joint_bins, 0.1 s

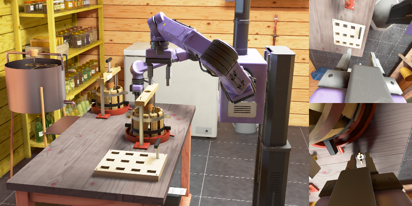R joints 98 63 60 68 -54 -84 31, 541 -513 26, 0 -1 -100, -8 -100 1, 30. L joints 154 59 60 121 -9 -122 3, 360 219 341, 0 0 -100, -100 9 0, 56. Torso joints 700. Base. Camera 230 1738 712, 9 -95 -28, -100 -10 0

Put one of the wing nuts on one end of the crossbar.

128 128 128 128 128 128 128 81 128 128 128 128 128 128 128 151 128 128 128 128
